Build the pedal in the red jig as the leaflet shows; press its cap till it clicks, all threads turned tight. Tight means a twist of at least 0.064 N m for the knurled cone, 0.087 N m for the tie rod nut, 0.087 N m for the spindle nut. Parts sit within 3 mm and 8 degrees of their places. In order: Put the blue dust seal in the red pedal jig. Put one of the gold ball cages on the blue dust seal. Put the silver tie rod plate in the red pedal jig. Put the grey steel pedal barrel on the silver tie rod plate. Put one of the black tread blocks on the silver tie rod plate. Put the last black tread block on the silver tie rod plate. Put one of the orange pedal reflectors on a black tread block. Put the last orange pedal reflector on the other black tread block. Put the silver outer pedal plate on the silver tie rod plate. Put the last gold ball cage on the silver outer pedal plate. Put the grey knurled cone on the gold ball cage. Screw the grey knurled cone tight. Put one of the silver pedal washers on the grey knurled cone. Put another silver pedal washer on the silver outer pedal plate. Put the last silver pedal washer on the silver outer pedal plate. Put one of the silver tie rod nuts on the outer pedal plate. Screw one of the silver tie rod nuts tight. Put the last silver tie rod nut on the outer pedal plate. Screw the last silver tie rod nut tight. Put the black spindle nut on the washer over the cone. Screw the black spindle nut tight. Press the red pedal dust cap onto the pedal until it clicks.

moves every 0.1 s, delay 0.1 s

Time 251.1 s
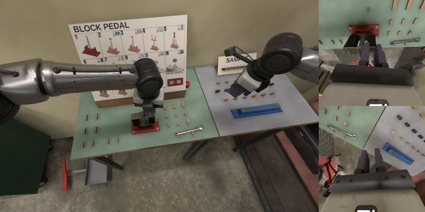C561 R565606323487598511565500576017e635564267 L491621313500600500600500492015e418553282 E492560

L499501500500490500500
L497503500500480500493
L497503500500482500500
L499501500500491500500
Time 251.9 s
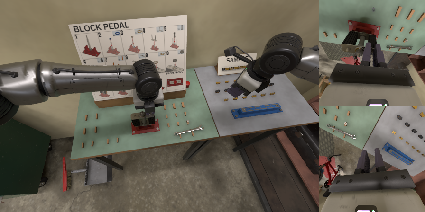C561 R565606323487598511565500576017e635564267 L490622313500600500599500514010e417553282 E492560

L503500500500520500497
L506500499500544500500e504504502
L507500498500558500500e504504502
L507500497500562500500e503506502
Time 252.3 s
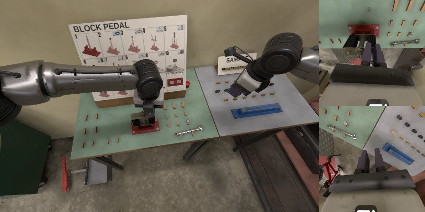C561 R565606323487598511565500576017e635564267 L491622312500600500599500484009e418554283 E492560

L506500495500562500500e502507502
L505500494500562500500e500506501
L504500493500562500500e500506501
L502500492500562500500e497506500
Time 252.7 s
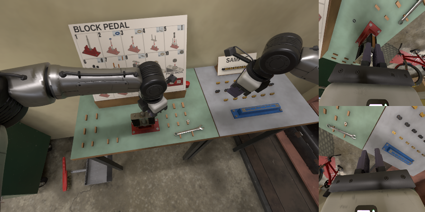C561 R565606323487598511565500576017e635564267 L493622311500600500550500413009e419556283 E492560

L500500492499563500500e497505500
L498500492499563500500e495504499
L497500493500562500500e495504499
L495500494500562500500e492504498
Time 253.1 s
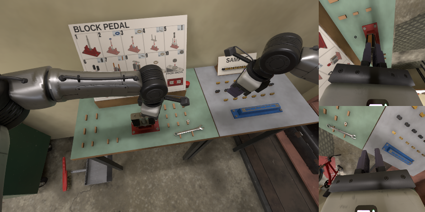C561 R565606323487598511565500576017e635564267 L494622307500600500463500407009e418558283 E492560

L494500495500562500500e492505498
L493500496499560500506e493503498
L495500498500542500500e496503499
L498500499500518500500
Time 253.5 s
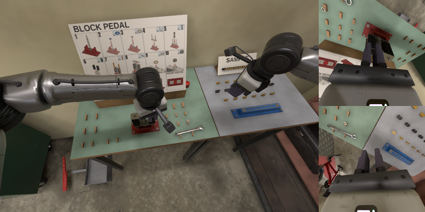C561 R565606323487598511565500576017e635564267 L491622305500600500405500470009e414560282 E492560

L499500500500504500500
L500500500500499500500
L502500501500479500500
L506500502500455500500
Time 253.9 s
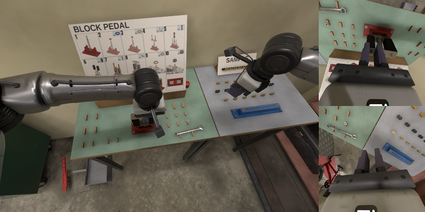C561 R565606323487598511565500576017e635564267 L491622305500600500401500486015e414561282 E492560

L507500504500442500500e508495502
L506500505500439500500e509493502
L504499506500438500500e509494502
L503499507500437500500e505496501
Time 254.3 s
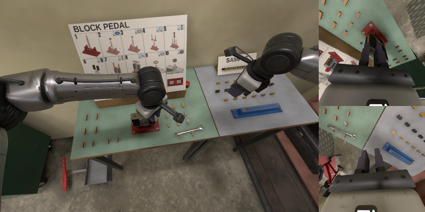C561 R565606323487598511565500576017e635564267 L493622306500600500436500423015e416559283 E492560

L502500508500437500500e505496501
L500500508500438500500e503494500
L498500508500438500500e503494500
L496500507500438500500e500495499
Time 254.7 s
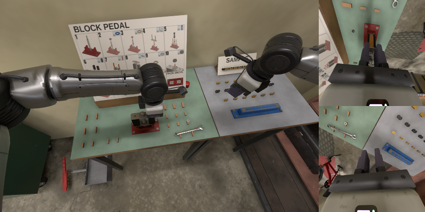C561 R565606323487598511565500576017e635564267 L494622310500600500521500402015e419557283 E492560

L495500506500438500500e500494499
L494500504500438500500e497494498
L493500503500438500500e497494498
L492500502500439500492e496492497
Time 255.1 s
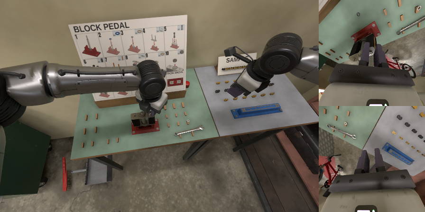C561 R565606323487598511565500576017e635564267 L492622312500600500590500455015e419555283 E492560

L494500501501458500500
L498500499500482500500
L500500499
hold
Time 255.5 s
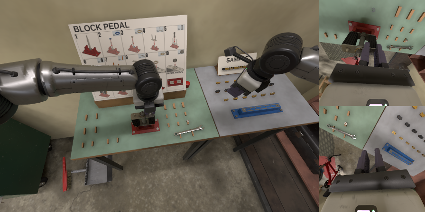C561 R565606323487598511565500576017e635564267 L490622313500600500599500514014e418552282 E492560

hold
L500500500500502500500
L503500500500520500500
L506500500500544500500
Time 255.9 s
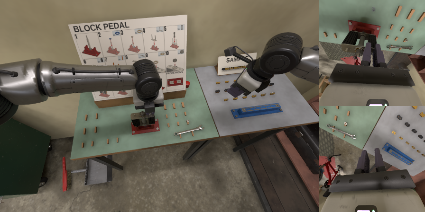C561 R565606323487598511565500576017e635564267 L490622312500600500599500513009e417553282 E492560

L507500498500558500500e502507502
L507500497500562500500e503505502
L507500495500562500500e503506502
L506500494500562500500e500506501
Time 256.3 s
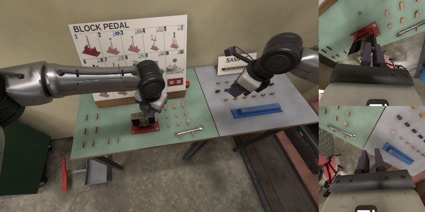C561 R565606323487598511565500576017e635564267 L492622312500600500582500443009e419555283 E492560

L504500493500562500500e498504500
L502500493500562500500e498504500
L500500492499562500500e497506500
L499500492499563500500e494505499
